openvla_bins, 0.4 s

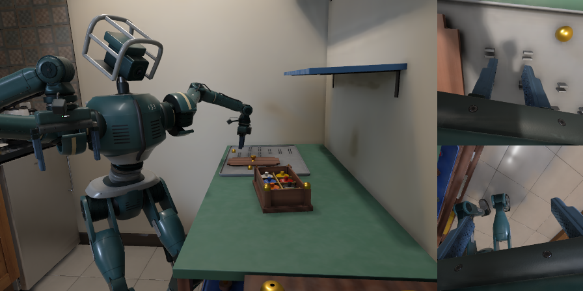R -353 34 716, 5 97 22, -80 17 -58, 110. L 129 3 1704, -10 96 26, 27 -22 94, 36. Base. Camera 443, -5 -97 -22

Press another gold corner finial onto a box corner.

128 128 128 128 128 128 255 97 121 189 128 102 126 83 128 128 128
